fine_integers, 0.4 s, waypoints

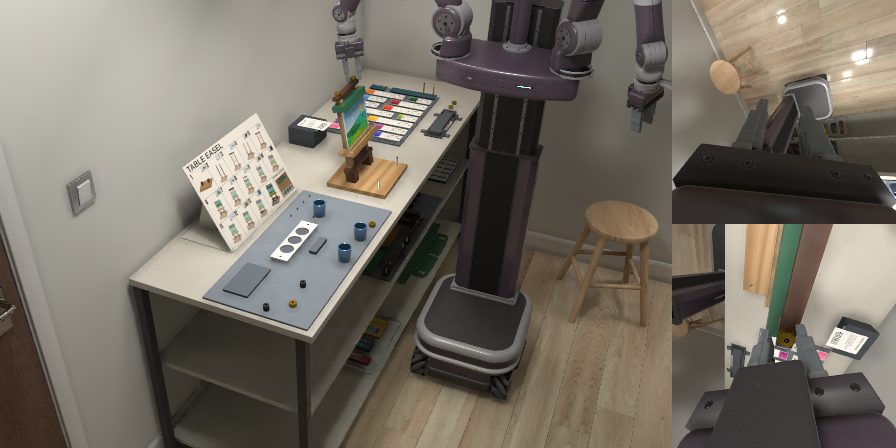R 23 -526 1146, 1 17 -98, 40 -90 -16, 31. L 191 410 1224, -25 9 -96, 84 -47 -27, 40. Base. Camera 2212 347 2112, -76 -33 -56, -40 92 0
2303,-52643,114556,-29077,-6075,-659,3053,19069,40964,122425,-25184,-14792,2538,4000,0,0,0

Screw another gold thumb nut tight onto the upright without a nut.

2272,-52674,114539,-25695,-15396,-1443,3053,19061,40956,122429,-25180,-14788,2555,4000,-1,0,-1
